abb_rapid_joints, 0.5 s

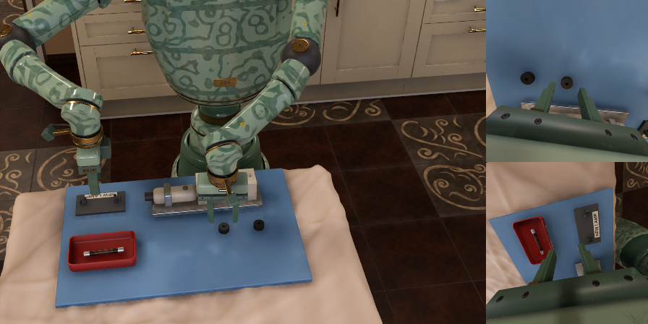R joints 65 60 -69 102 107 -105 -16, 456 -337 919, 0 -1 -100, -100 1 0, 42. L joints 77 -11 -100 40 107 -86 72, 519 -53 830, -1 0 -100, -12 -99 0, 44. Torso joints 355. Base. Camera 1635 -178 1949, -75 11 -65, 15 99 0
T_ROB_R: MoveAbsJ [64.9,59.9,-69.1,102.4,106.6,-105.4,-15.9], vmax, fine, tool0;
T_ROB_R: g_MoveTo 42.5;
T_ROB_L: MoveAbsJ [76.7,-11.3,-99.6,40.4,107.1,-86.1,72.5], vmax, fine, tool0;
T_ROB_L: g_MoveTo 43.6;
Set_torso [355.4];
Set_base [0.0,0.0,0.0];

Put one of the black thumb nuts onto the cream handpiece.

T_ROB_R: MoveAbsJ [64.9,59.9,-69.1,102.3,106.7,-105.4,-15.9], vmax, fine, tool0;
T_ROB_R: g_MoveTo 43.0;
T_ROB_L: MoveAbsJ [75.7,-11.8,-99.8,38.7,106.0,-84.3,77.1], vmax, fine, tool0;
T_ROB_L: g_MoveTo 35.6;
Set_base [0.1,0.1,0.0];
